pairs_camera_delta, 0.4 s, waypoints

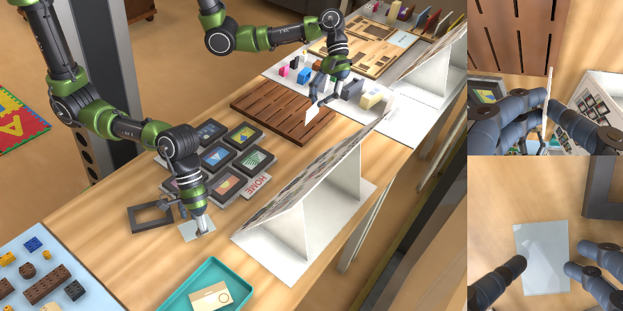R -99 173 980, -4 70 71, -48 -64 60, 42, tips 0 -27 146, 12 39 147, -12 25 148. L 259 -165 1187, -40 88 27, 76 48 -44, 0, tips 0 7 144, 12 -5 146, -12 -6 146. Base. Camera 839, 4 -70 -71

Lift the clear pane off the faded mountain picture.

R: position x=+0 y=-3 z=-3 rotation rx=-0.1 ry=+0.0 rz=-0.1 grip=+5 thumb thumb_x=+0 thumb_y=-3 thumb_z=+0 index index_x=+0 index_y=+3 index_z=+0 middle middle_x=+0 middle_y=+3 middle_z=+0 | L: position x=+0 y=-1 z=+0 rotation rx=-0.4 ry=-0.2 rz=+0.1 thumb thumb_x=+0 thumb_y=-32 thumb_z=-22 index index_x=+0 index_y=+30 index_z=-19 middle middle_x=+0 middle_y=+30 middle_z=-20 | base forward=+0 left=+0 turn_left=+0.0
